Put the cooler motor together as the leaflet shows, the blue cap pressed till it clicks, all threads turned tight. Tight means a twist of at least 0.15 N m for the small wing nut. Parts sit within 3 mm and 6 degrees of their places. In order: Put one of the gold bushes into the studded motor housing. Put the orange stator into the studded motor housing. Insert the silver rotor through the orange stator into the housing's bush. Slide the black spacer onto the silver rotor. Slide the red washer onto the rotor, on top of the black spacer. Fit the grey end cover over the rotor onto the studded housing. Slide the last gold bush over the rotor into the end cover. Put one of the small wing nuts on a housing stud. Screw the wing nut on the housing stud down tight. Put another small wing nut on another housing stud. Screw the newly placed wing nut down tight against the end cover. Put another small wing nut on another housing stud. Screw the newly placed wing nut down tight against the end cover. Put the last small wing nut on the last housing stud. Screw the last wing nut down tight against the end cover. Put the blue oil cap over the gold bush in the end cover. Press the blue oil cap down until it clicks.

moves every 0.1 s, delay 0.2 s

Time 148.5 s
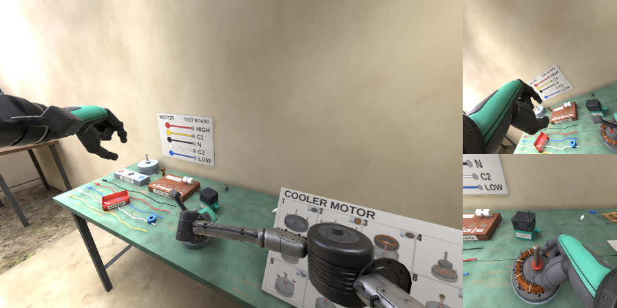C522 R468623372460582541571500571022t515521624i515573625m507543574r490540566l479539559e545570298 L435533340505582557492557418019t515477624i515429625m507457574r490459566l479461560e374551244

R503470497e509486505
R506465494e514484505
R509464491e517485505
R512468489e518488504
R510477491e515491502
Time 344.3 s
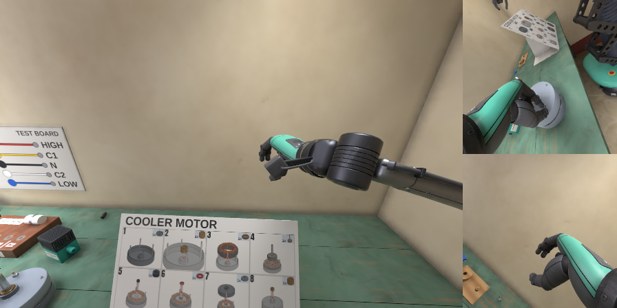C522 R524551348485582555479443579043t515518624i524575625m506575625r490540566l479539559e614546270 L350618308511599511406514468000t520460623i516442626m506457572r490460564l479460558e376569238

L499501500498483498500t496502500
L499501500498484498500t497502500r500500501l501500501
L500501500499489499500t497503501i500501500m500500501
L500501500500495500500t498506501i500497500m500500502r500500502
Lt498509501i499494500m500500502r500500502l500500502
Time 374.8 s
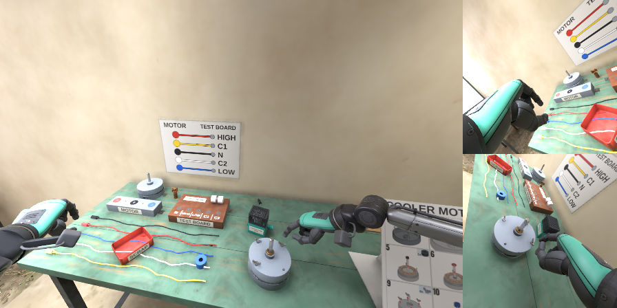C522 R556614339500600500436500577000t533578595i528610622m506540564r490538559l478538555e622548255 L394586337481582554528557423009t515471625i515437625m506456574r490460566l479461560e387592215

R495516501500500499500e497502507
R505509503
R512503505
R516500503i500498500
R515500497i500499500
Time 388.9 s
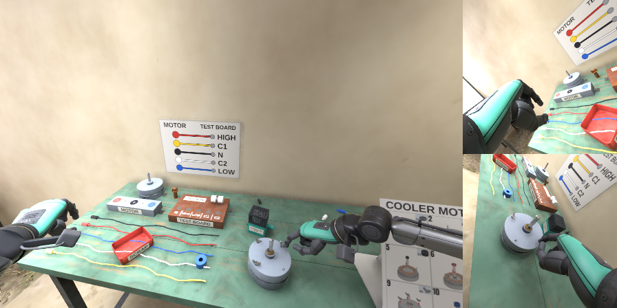C522 R556617334501600500436500577000t533578595i528607622m506540564r490538559l478538555e623548252 L394586337481582554528557423009t515471625i515437625m506456574r490460566l479461560e387592215

R499500502i500502499
R495500506
R490500510
R488500512
R489501512
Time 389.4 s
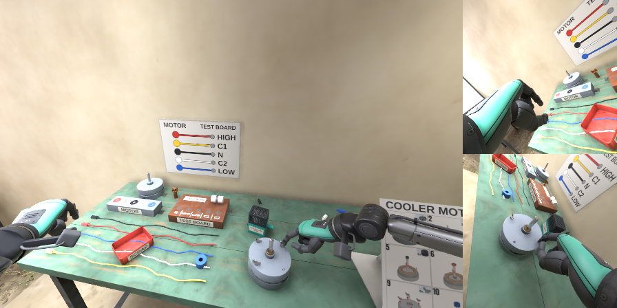C522 R554617336501600500435501576000t533578595i529610621m506540564r490538559l478538555e623549253 L394586337481582554528557423009t515471625i515437625m506456574r490460566l479461560e387592215

R493506507
R498511503
R505509504
R512504506
R515500502
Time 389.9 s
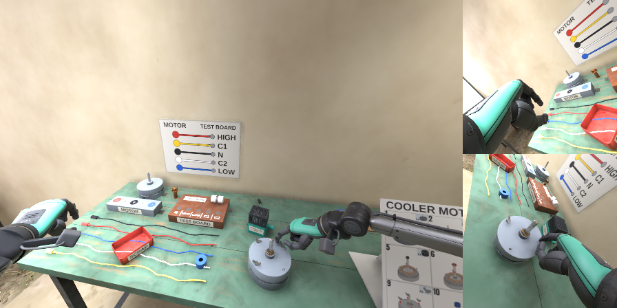C522 R551621340501600500435501576000t533578595i529610621m506540564r490538559l478538555e620550260 L394586337481582554528557423009t515471625i515437625m506456574r490460566l479461560e387592215

R516499497
R512500491i498498501
R507500486i498496502
R500500484
R494499486i499494503
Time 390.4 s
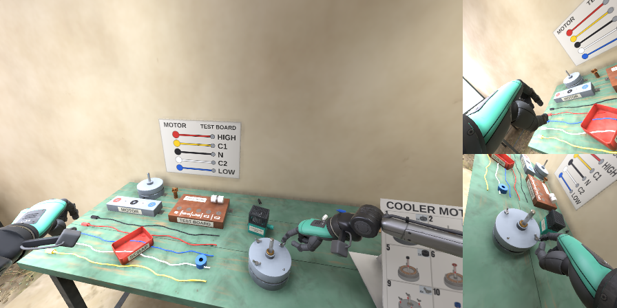C522 R557621339501600500435500576000t533578595i529614620m506540564r490538559l478538555e622550256 L394586337481582554528557423009t515471625i515437625m506456574r490460566l479461560e387592215

R494493490i501494502
R494488497i502495502
R488490509i503497501
R481497518i502501500e490499525
R486506515i501502499
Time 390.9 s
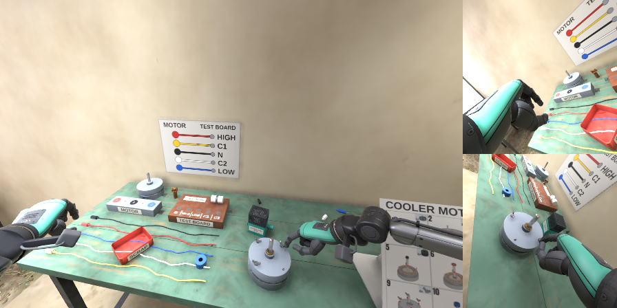C522 R555618335501600500436500577000t533578595i527607623m506540564r490538559l478538555e623549253 L394586337481582554528557423009t515471625i515437625m506456574r490460566l479461560e387592215

R496512506i500503499
R504510503i500502499
R509503505
R512499504
R514499501
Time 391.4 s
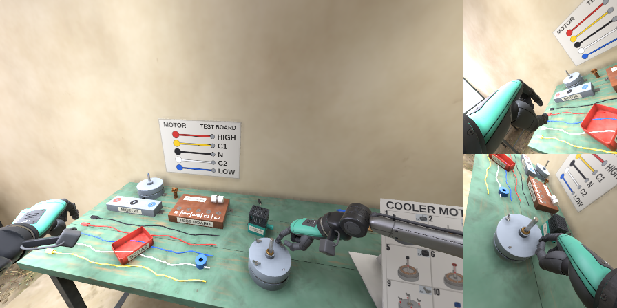C522 R552621340501600500435501576000t533578595i529610622m506540564r490538559l478538555e620550260 L394586337481582554528557423009t515471625i515437625m506456574r490460566l479461560e387592215

R513500496
R510500492
R506500488i498496501
R502499487
R500493491i500495502
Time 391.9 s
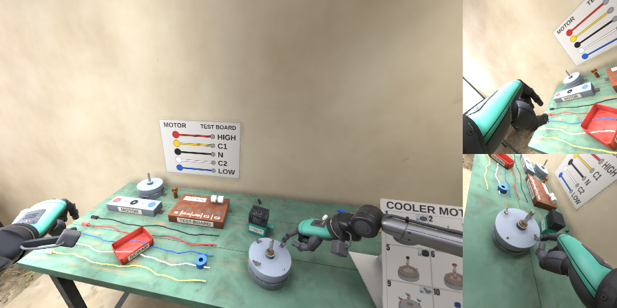C522 R558621339501600500435500576000t533578595i529613620m506540564r490538559l478538555e621549256 L394586337481582554528557423009t515471625i515437625m506456574r490460566l479461560e387592215

R499488496i501496502
R499490499i501497501
Ri501500500
Ri501502499
hold
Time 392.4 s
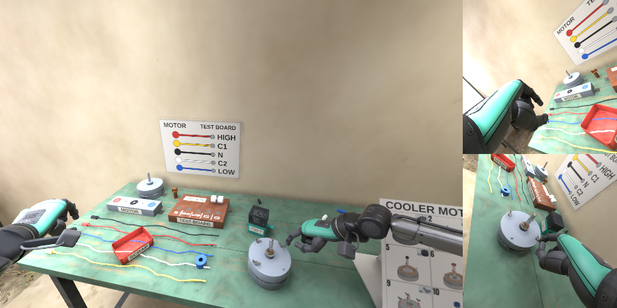C522 R558618336501600500436501576000t533578595i528607622m506540564r490538559l478538555e623549253 L394586337481582554528557423009t515471625i515437625m506456574r490460566l479461560e387592215

R500499500
R500495500
R500490500
R500482499
R500475499
R500472500
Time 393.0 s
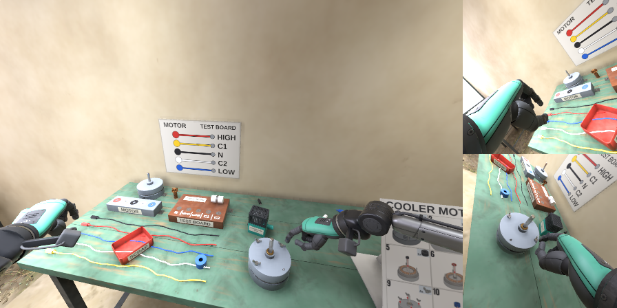C522 R558615336501600500435501576000t533578595i529610621m506540564r490538559l478538555e623548252 L394586337481582554528557423009t515471625i515437625m506456574r490460566l479461560e387592215

R499472500
R500479500
R500487500
R500494500
hold
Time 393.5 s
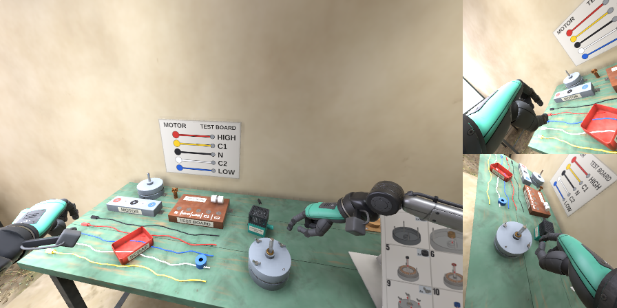C522 R558602336501600500436500576000t533578595i529610621m506540564r490538559l478538555e624546251 L394586337481582554528557423009t515471625i515437625m506456574r490460566l479461560e387592215

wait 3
Rt500499502i499500501
Rt499485515i496499501m500500502r500500501
Rt493453530i491497502m500501505r500500502l501500501
Rt488427527i491496502m501502507r500501503l501500502
Rt486431513i492497502m501501506r500502506
Rt488454499i494498501m500502505l500501503
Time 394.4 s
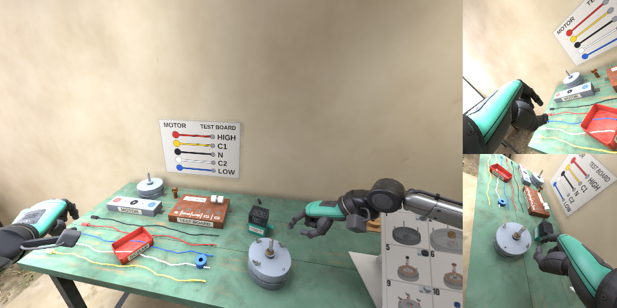C522 R558601336501600500436501576000t532561612i524609622m506540566r490538560l478538555e624546251 L394586337481582554528557423009t515471625i515437625m506456574r490460566l479461560e387592215

Rt493478495m500502504l500501503
Rt497491497
Rr500501501
hold
Rt500506502i500494502
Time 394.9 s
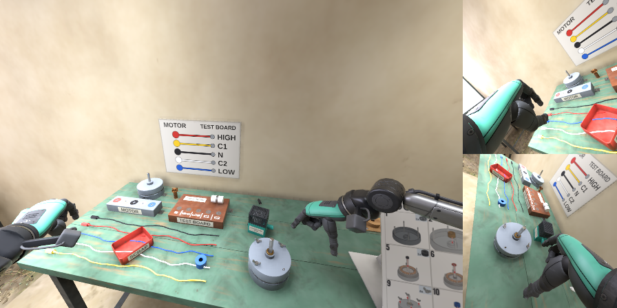C522 R558601336501600500436501576070t516489623i515605624m506543574r490540565l478539559e624546251 L394586337481582554528557423009t515471625i515437625m506456574r490460566l479461560e387592215

R499499501500496501500t500513502i500487502
R497499503500492501500t500516501i500484501
R493500506501484502500t500512500i500489500
R490500509501476503500t499509500i500491500
R488500512500471504500t500511500i500489500e490499525
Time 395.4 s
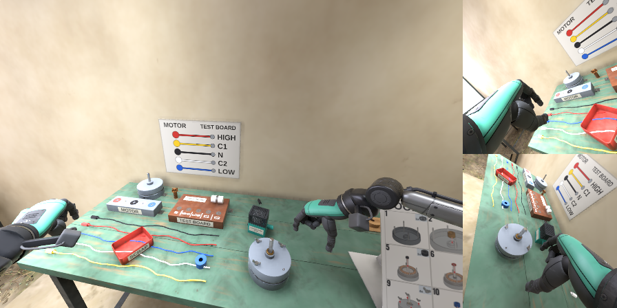C522 R557601337500600500429500571049t515503625i515590626m506544574r490540566l478539559e623546252 L394586337481582554528557423009t515471625i515437625m506456574r490460566l479461560e387592215

R487499513500469504500t500513500i500489500
R487499513501469504500t500510500i500489500
R487500512501469504500t500509500i500488500
R487500512501469504500t500509500i500488500
R487499512500468504500t500510500i500493500
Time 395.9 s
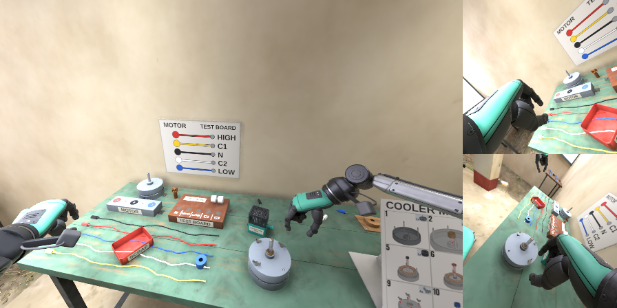C522 R550601343493600498403493524026t515518625i515574626m506544574r490540566l478539559e617547266 L394586337481582554528557423009t515471625i515437625m506456574r490460566l479461560e387592215

R487500512500469504500t500502499i500495499e466504536
R488500511501472504500t501510498i502488497m500500498r500500498l501501499e465502533
R491499509501478503500t500503500i500499500m499500500r500499500l501500500
R494500505500485502500t500506499i500496499m500500499r500500499
R497500502500492501500t500499501i499505501m500500501r500500501l500500501
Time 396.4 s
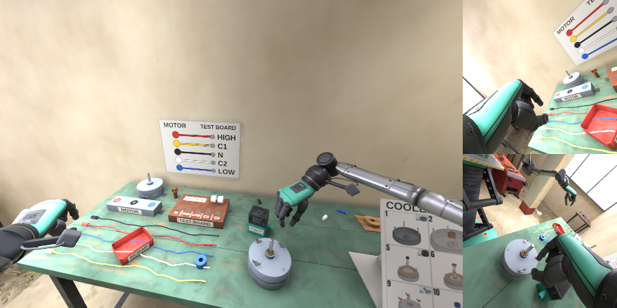C522 R543601349487599493406485469006t515530624i516559624m506544573r490540565l479539559e601550285 L394586337481582554528557423009t515471625i515437625m506456574r490460566l479461560e387592215

hold
Rt500498501
hold
R500500501
R500504501
R500508500
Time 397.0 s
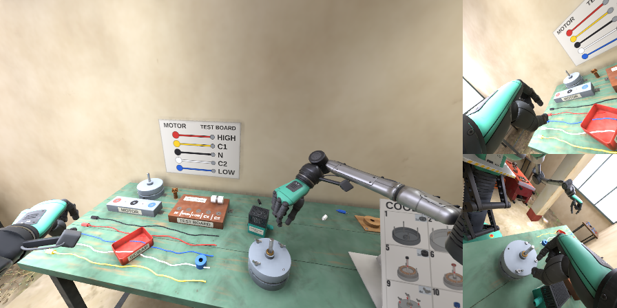C522 R542601350486599491410484460008t515530625i515563625m506544574r490540566l479539560e595551290 L394586337481582554528557423009t515471625i515437625m506456574r490460566l479461560e387592215

R500515500
R500521500
R501520500
R500514500
R500507500
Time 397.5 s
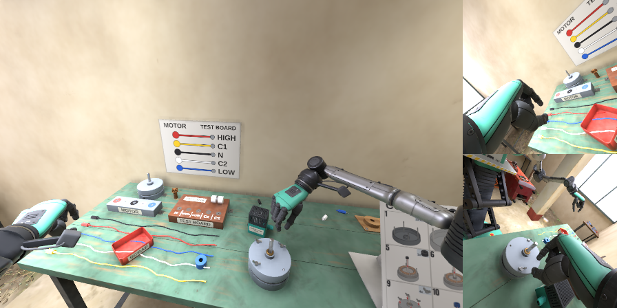C522 R542607350487599491410484460008t515530625i515563625m506544574r490540566l479539560e594554290 L394586337481582554528557423009t515471625i515437625m506456574r490460566l479461560e387592215

hold
R500500499
hold
hold
R501502499
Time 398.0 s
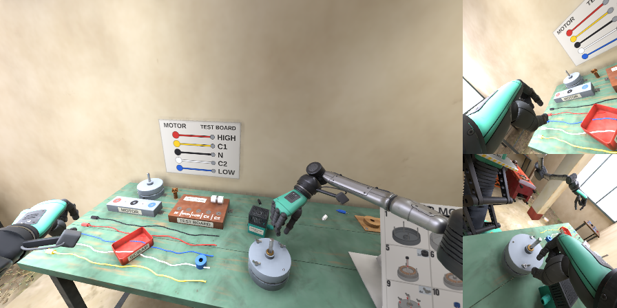C522 R542611350486599492410484460008t515530625i515563625m506544574r490540566l479539560e593555290 L394586337481582554528557423009t515471625i515437625m506456574r490460566l479461560e387592215

R501506497
R501511495500500499500
R502514494e504502497
R501515495e503502498
R500513497
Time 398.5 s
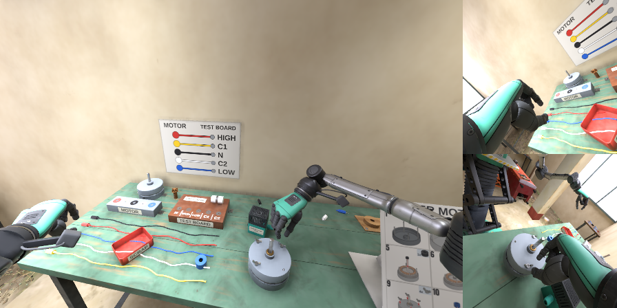C522 R542614349487599491410485460008t515530625i515563625m506544574r490540566l479539560e594556289 L394586337481582554528557423009t515471625i515437625m506456574r490460566l479461560e387592215

R499510498
R499505499
R500502499
R500501500
hold
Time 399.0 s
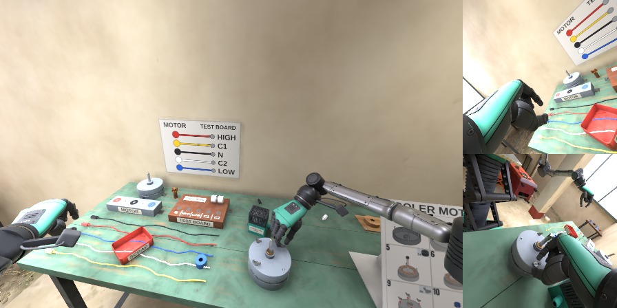C522 R542620347487599492410485460008t515530625i515563625m506544574r490540566l479539560e595558288 L394586337481582554528557423009t515471625i515437625m506456574r490460566l479461560e387592215

hold
Rt500503499i500499500
Rt500506500i501496501
hold
Rt500501500i500498500
Rt500501500i500498500
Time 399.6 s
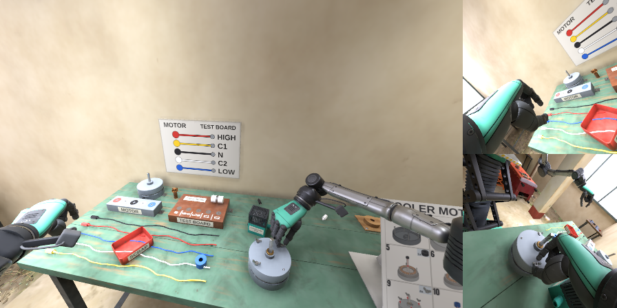C522 R542620348487599492410485460004t515534624i516561626m506544574r490540566l479539560e594558289 L394586337481582554528557423009t515471625i515437625m506456574r490460566l479461560e387592215

hold
Ri500499500
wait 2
R500499500499506500500
R500499500498514499500
R501500500497525498500
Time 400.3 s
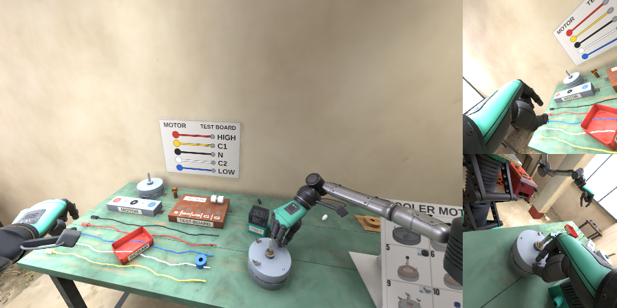C522 R542620348487599491409485461001t515535625i516558626m506544574r490540566l479539560e594558289 L394586337481582554528557423009t515471625i515437625m506456574r490460566l479461560e387592215

R501500500496534497500e528493478
R501499500495540497500
R501499500494543497500
R501500500494543497500i500498499
R501500500494542496500e518484480
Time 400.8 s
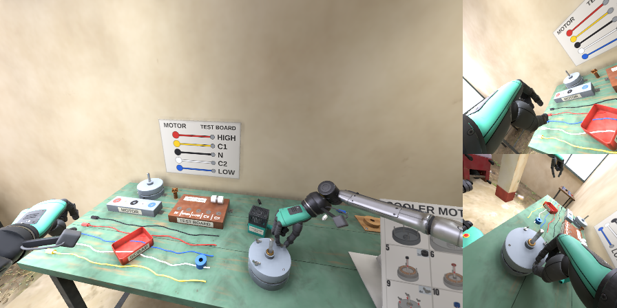C522 R542620348488599491402489517001t515535625i516559626m506544574r490540566l479539560e606556280 L394586337481582554528557423009t515471625i515437625m506456574r490460566l479461560e387592215

R501500500495539496500t500501500
R501500500495536497500
R501500500495535498500i500497499
R501501500496534497500
R501501500496534497500
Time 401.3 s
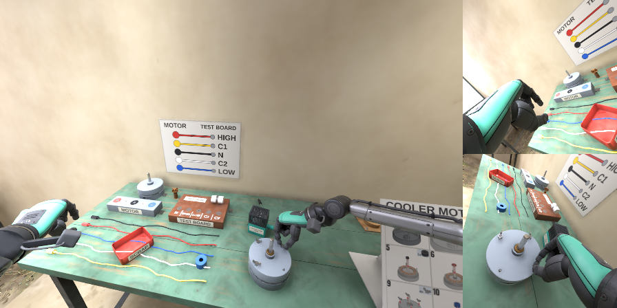C522 R543620347488599490438500578001t515535625i516559626m506544574r490540566l479539560e614549270 L394586337481582554528557423009t515471625i515437625m506456574r490460566l479461560e387592215

R501500500495537497500t501501499
R502500501494542496500
R502501501494544496500i499496499
R501501500494545496500
R501500499494545496500t501503499i500498499
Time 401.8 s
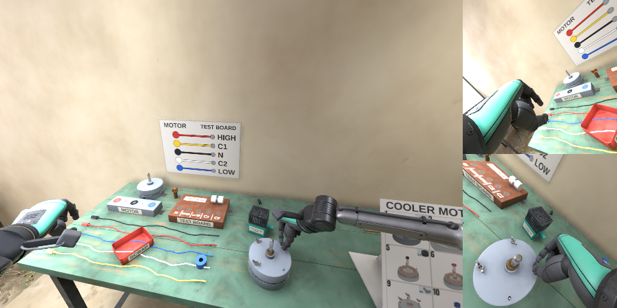C522 R543620347487599491502510599001t515535624i516558625m506544574r490540566l479539560e613547272 L394586337481582554528557423009t515471625i515437625m506456574r490460566l479461560e387592215

R501500499494544496500t502508498i501495498m500500498r500500498l500500498
R500500499494542496500t502507498i500497499m500500497r500500497
R500500499494540496500t502505499m500500497r500500497l501500497e472501523
R500500499495532497500t502506499i500497499m500500497r500500497e476497518
R500500499496522498500t503505499m500500497l501501498
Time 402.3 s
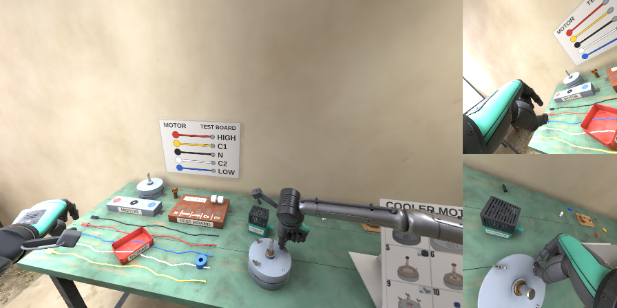C522 R543620347486599492574516566001t512535624i516557625m506544572r490540564l478539558e601549285 L394586337481582554528557423009t515471625i515437625m506456574r490460566l479461560e387592215

R500500499498512499500m500500497r500501498l500501498
hold
Rt504506499m500500498r500501498
Rt504507499i501495499l500500499
Rt504507498m500500498r500501498
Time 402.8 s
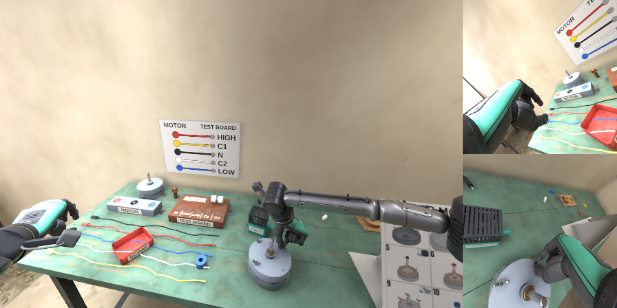C522 R543620347486599492590516541001t512535624i516557625m506544568r490541561l479540555e593549291 L394586337481582554528557423009t515471625i515437625m506456574r490460566l479461560e387592215

Rt504508498i501494498m500500498l500501498
Rt503506498i500495498
R500500500501495500500t503505499i500496499
R500500500502488501500t503504499i500497499m500500501r500500501l500499501
R500500500502484502500t503505499i500496499e511495493
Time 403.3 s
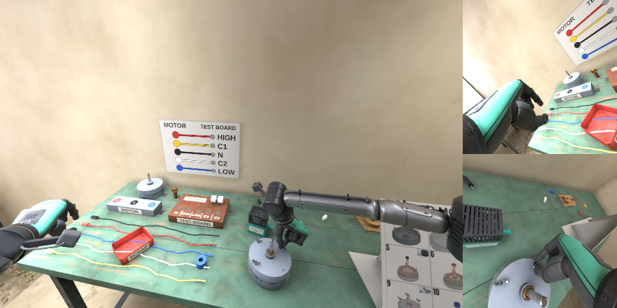C522 R543620347487599491589516542000t512536624i516557625m506544566r490542559l478541553e593549291 L394586337481582554528557423009t515471625i515437625m506456574r490460566l479461560e387592215

R500500500502482502500m500500502
R500500500503483501500t502504499i500497499l501500501
R500500500502485501500t501503499r500499501
R500500500501489501500t500501500i500499500
Rt500499500i500501500m500500499r500500499l499500499
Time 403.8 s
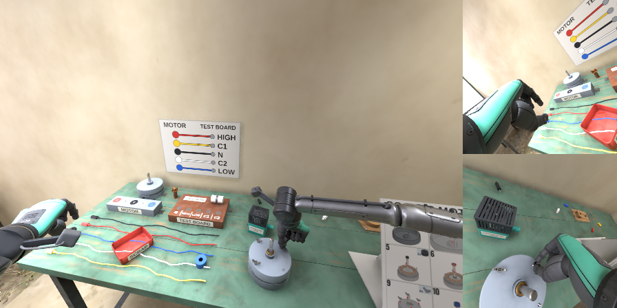C522 R543620347487599491572515567000t514537624i516557625m507544568r490542560l479540554e599547287 L394586337481582554528557423009t515471625i515437625m506456574r490460566l479461560e387592215

Rt500498500i500501500r500501499
Rt500497500i500502500
Rt500497500i500503500
Rt500496500i499504500
R500500500t500496500i499504500m500500501r500500501l501500501
Rt501497500m500500502r500500502l501499503
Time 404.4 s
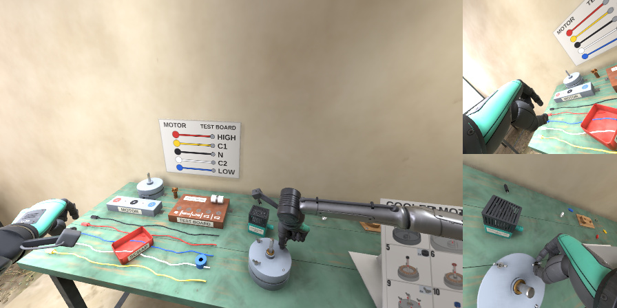C522 R543620347487599491567516572002t513535624i516559625m507544567r491542559l478540554e601547285 L394586337481582554528557423009t515471625i515437625m506456574r490460566l479461560e387592215

Ri500502500m500501503l501499504
Rt501499500m500500502r499500502l500499504
R500497500m500500502r499500502l500500502
R501493501m500500502l500500502
R503488500r500500502
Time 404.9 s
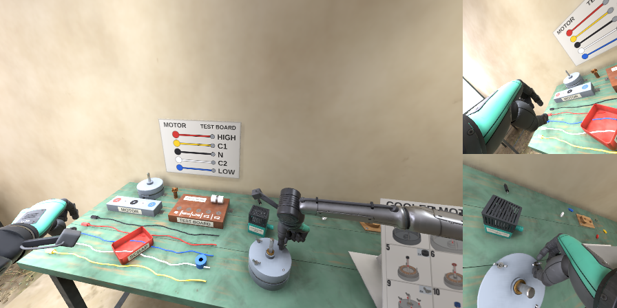C522 R543620347487599491567516572008t514531624i515563625m507545570r490542562l479539557e601547285 L394586337481582554528557423009t515471625i515437625m506456574r490460566l479461560e387592215

R504484499m499500502
R505483498
R506485498m500500502r500499501
R504490499m500500501
R502495499m500499501r500499501
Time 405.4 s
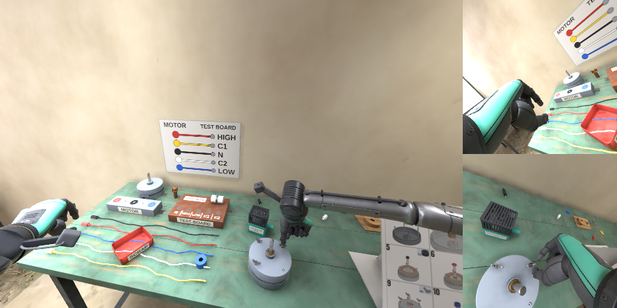C522 R544614347487599491567516572009t514530624i516564625m506544572r490542564l478539559e602545284 L394586337481582554528557423009t515471625i515437625m506456574r490460566l479461560e387592215

Rm500499501r500499501
hold
hold
R500497500
R500492500
R500485500e502492498
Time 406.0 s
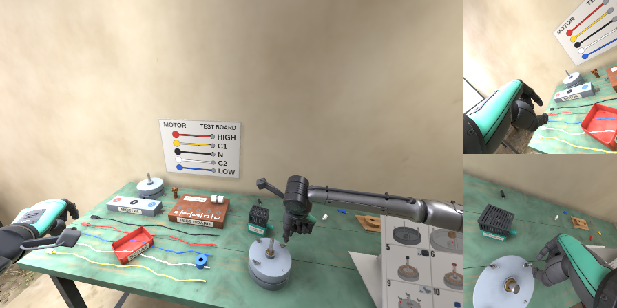C522 R545611347487599491567516572008t514530624i516564625m506543574r490540566l478539559e604545283 L394586337481582554528557423009t515471625i515437625m506456574r490460566l479461560e387592215

R500479500e502491498
R500480500e502493498
R500485499500500500500e502494498
R500490500
R500496500
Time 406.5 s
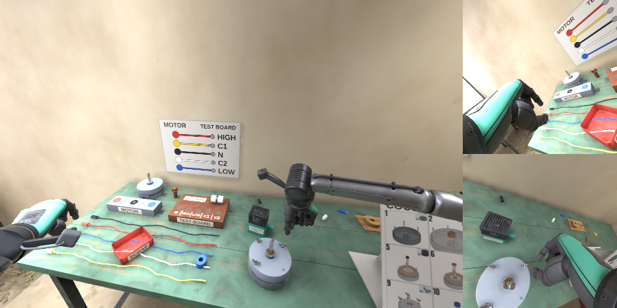C522 R545603347487599491567516572008t514530624i516564625m506543574r490540566l478539559e604542282 L394586337481582554528557423009t515471625i515437625m506456574r490460566l479461560e387592215

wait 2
Rt501499501i500501501
Rt500494502i499508502
Rt500481503i498521502
Rt500468500i499533499
Rt501466497i501532496
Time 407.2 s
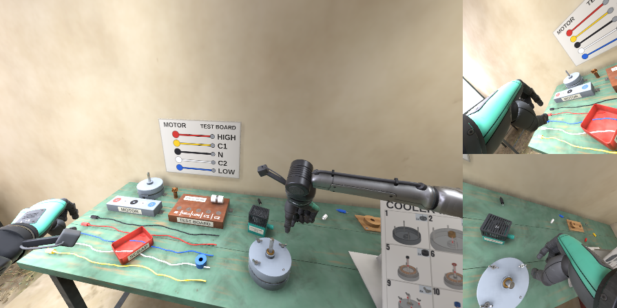C522 R545601347487599491567515572015t515526625i515569627m506543574r490540566l478539559e604540282 L394586337481582554528557423009t515471625i515437625m506456574r490460566l479461560e387592215

Rt500476496
hold
Rt500496499
hold
hold
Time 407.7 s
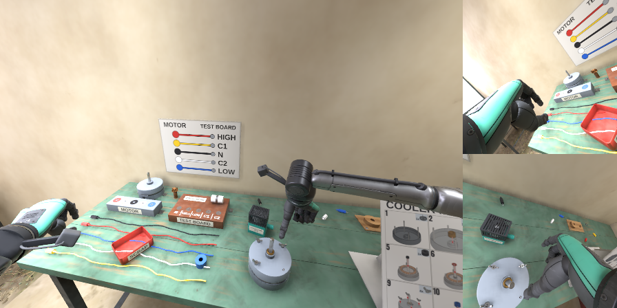C522 R545601347487599491567516572071t515488623i516605623m506543574r490540566l478539559e604540282 L394586337481582554528557423009t515471625i515437625m506456574r490460566l479461560e387592215

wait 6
R499493502503499499500t500510501i499488502
R498484504506498498500t500515501i499482498
R496471507512497496500t500514498i500483494
R494460511517495494500t500512492i501487486
R493454513519494493500t501513485i502489486
R493451514520494493500t501510486i501490491e498484499
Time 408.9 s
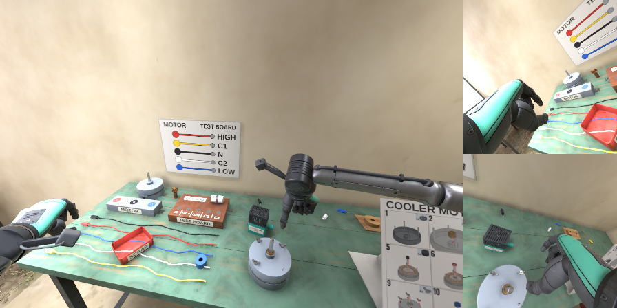C522 R544592350491600504565503576045t515504623i515585620m506543574r490540566l478539559e604538281 L394586337481582554528557423009t515471625i515437625m506456574r490460566l479461560e387592215

R493450514521494493500t501510490i501490496e497484499
R493451514521494492500t501511496i500494499e498487499
R494455513520495493500t501508499i501495500e498489499
R495458512519495494500t500503499i500496500
R496469510514496495500
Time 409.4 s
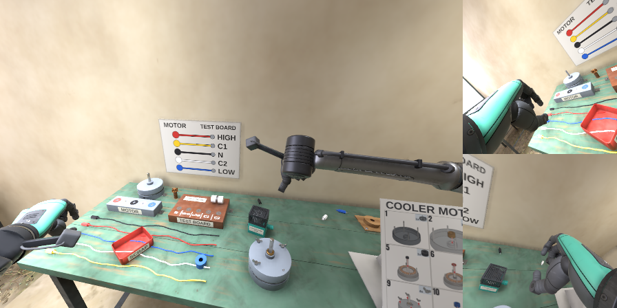C522 R541565359503592540554465577020t517522607i517570608m506543574r490540566l478539559e603531281 L394586337481582554528557423009t515471625i515437625m506456574r490460566l479461560e387592215

R498481506509497497500
R499491503t500503500
R500497501
Rt500501500i500499500
Rt500501499i500497499m500500499r500500499l501500499
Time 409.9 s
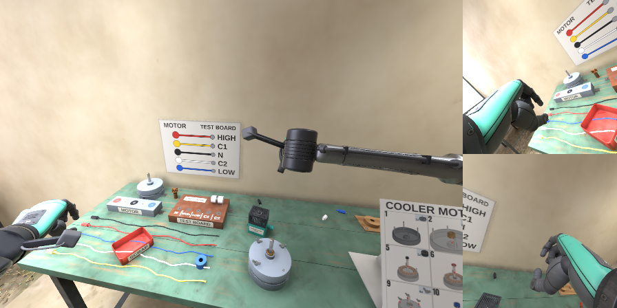C522 R540553363505583556547448572015t517525606i517567608m506543574r490540566l478539559e603529281 L394586337481582554528557423009t515471625i515437625m506456574r490460566l479461560e387592215

Rt501501500i500500499m500500501r500500501l501500500
Ri500501500m500500501r500500501 B500498500
B500493500
B499488500
B499483500
B499478500
B499473500
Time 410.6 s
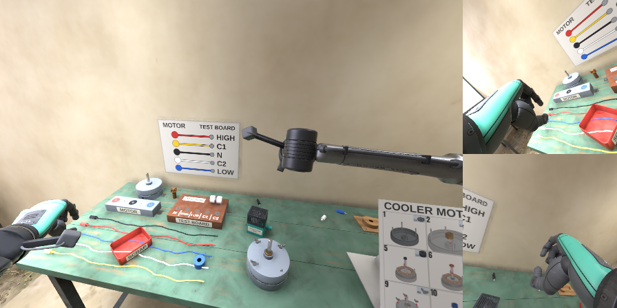C522 R540553363505583556547448572013t518527606i517567607m506543575r490540567l479539559e604529281 L394586337481582554528557423009t515471625i515437625m506456574r490460566l479461560e388592215

B499469500
B499464500
B498460500
B498457500
B498454500
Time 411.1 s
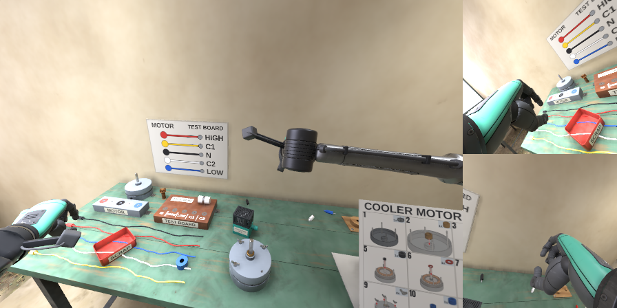C522 R540553363505583556547448572013t518527606i517567608m506543575r490540567l479539559e604529281 L394586337481582554528557423009t515471625i515437625m506456574r490460566l479461560e388592215

B498450500
B498447500
B498444500
B497442500
B497440500
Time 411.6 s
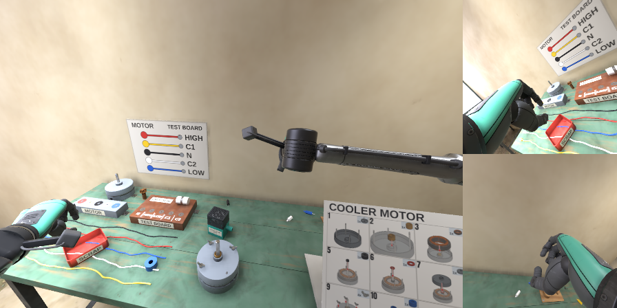C522 R540553363505583556547448572013t518527606i517567608m506543575r490540567l479539559e603529281 L394586337481582554528557423009t515471625i515437625m506456574r490460566l479461560e387592215

B497439500
B498437500
B498437500
B497437500
B497437500
